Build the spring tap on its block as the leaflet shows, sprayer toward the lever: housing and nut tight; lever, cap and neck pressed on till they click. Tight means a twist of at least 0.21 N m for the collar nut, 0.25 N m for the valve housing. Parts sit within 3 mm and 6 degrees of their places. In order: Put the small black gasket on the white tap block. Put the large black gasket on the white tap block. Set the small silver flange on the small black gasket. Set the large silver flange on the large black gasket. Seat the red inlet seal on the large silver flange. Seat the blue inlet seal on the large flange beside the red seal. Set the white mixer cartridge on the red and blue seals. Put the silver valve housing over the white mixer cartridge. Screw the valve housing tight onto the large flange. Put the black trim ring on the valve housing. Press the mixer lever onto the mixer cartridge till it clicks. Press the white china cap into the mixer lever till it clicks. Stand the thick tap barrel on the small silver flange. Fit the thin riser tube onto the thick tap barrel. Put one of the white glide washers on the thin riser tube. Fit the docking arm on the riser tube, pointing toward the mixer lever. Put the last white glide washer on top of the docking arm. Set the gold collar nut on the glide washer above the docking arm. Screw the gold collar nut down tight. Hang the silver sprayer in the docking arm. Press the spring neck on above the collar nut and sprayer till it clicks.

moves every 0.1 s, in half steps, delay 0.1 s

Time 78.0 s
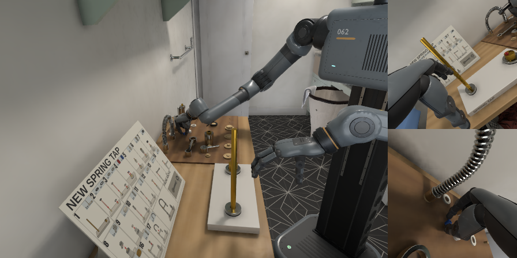C525 R480637529505595529419487557002t517533624i525559626m506544575r487540567e581572531 L552597376475597506594526479096t517513622i529394623m506393625r482393621e673568349

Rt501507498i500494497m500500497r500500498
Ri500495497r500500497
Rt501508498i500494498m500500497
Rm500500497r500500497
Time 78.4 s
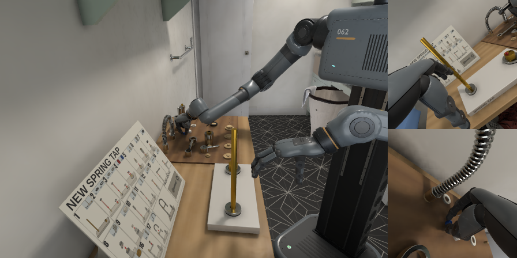C525 R480637529505595529419487557000t517534623i524556624m506544573r487540564e581572531 L552597376475597506594526479096t517513622i529394623m506393625r482393621e673568349

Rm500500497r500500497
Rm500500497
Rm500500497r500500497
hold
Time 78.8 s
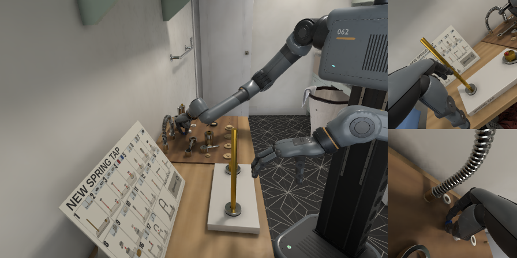C525 R480637529505595529419487557000t516534623i524556625m506544568r487540560e581572531 L552597376475597506594526479096t517513622i529394623m506393625r482393621e673568349

Rm500500497r500501498
R500496500
R500482500
R503462495m500501499r500501499
R515446481500496500500e510492522
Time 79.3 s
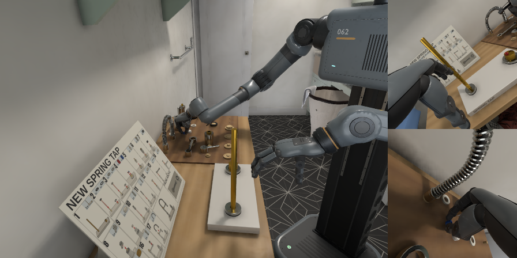C525 R480634529505595529419486557000t516534623i524556625m506544566r487541559e582571532 L552597376475597506594526479096t517513622i529394623m506393625r482393621e673568349

R526436464500494500500e515492526
R533430449500494500500e516496519
R537432440500492500500
R542444433500490500500
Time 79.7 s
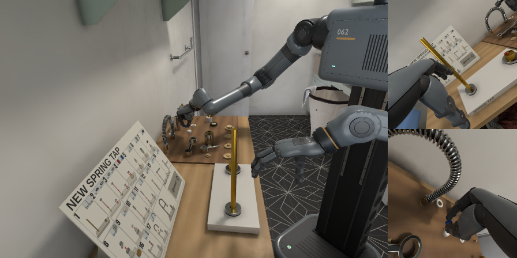C525 R486620520503596529417486554000t516535623i524556625m506545565r487542558e586571537 L552597376475597506594526479096t517513622i529394623m506393625r482393621e673568349

R546458424500490500500
R549478417500490500500
R550494413500488498500e505514485
R550504411502488498500e502514481
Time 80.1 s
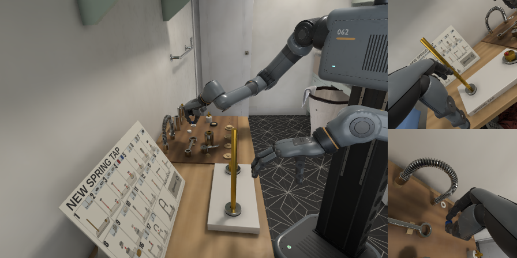C525 R497612503500596529413485547000t516535623i524556625m506545565r487542558e588573535 L552597376475597506594526479096t517513622i529394623m506393625r482393621e673568349

R550508411502488498500e501518475
R550510411500488498500e503520471
R548510411500488500500e502518469
R548510413500488500500e499518465
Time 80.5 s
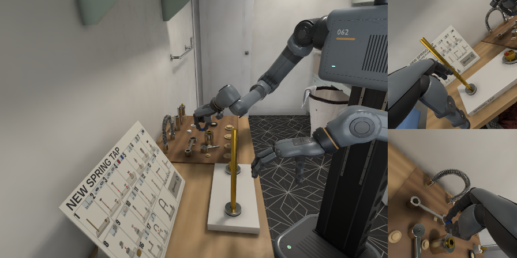C525 R508613483497595530409485538000t516535623i524556625m506545565r487542558e589577529 L552597376475597506594526479096t517513622i529394623m506393625r482393621e673568349

R550512413500488498500e501520463
R548510413500488498500e498518460
R548510413500488498500e498516458
R548510413500488498500e499518453
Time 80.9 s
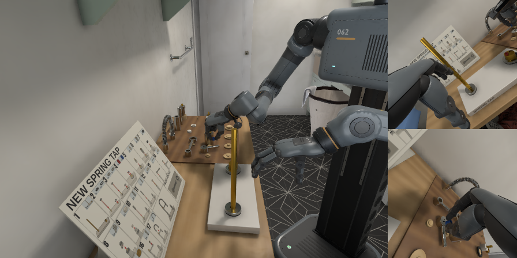C525 R519615463494595529405486529000t516535623i524556625m506545565r487542558e589581520 L552597376475597506594526479096t517513622i529394623m506393625r482393621e673568349

R548510413498488498500e501516451
R549510415500490500500e500514449
R544512422500490500500e499512451
R530522445500492498500
